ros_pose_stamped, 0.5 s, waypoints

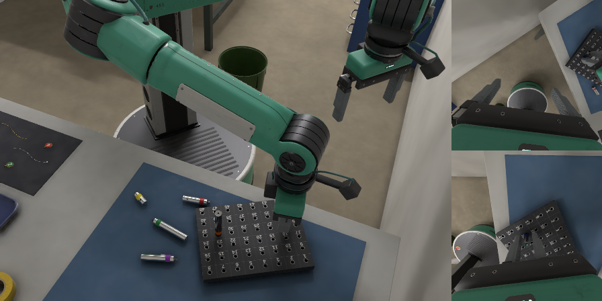R 765 -72 43, 0 0 -100, 78 -62 0, 24. L 680 137 179, 0 0 -100, 0 -100 0, 110. Camera 1105 -371 729, -59 30 -75, 44 90 1
right_pose: {position: {x: 0.7655, y: -0.0718, z: 0.0428}, orientation: {x: -0.900, y: -0.436, z: 0.001, w: 0.000}}
right_gripper: {position: 0.0238}
left_pose: {position: {x: 0.6796, y: 0.1368, z: 0.1793}, orientation: {x: -1.000, y: -0.001, z: 0.001, w: 0.000}}
left_gripper: {position: 0.1100}

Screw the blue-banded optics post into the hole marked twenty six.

right_pose: {position: {x: 0.7654, y: -0.0723, z: 0.0623}, orientation: {x: -0.844, y: -0.536, z: 0.002, w: 0.001}}
right_gripper: {position: 0.0276}
left_pose: {position: {x: 0.6797, y: 0.1369, z: 0.1792}, orientation: {x: -1.000, y: -0.002, z: 0.001, w: 0.000}}
